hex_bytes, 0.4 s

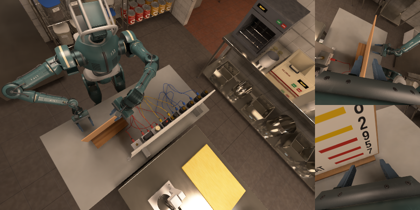R -303 1177 304, 42 68 -60, -82 -1 -58, 70. L -86 838 285, -49 85 -21, -67 -21 71, 30. Base. Camera 1267, 17 90 40, 98 -19 0

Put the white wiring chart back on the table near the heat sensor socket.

76545C95B8E57FF72D00055B7C55F7800800800BA6800800800
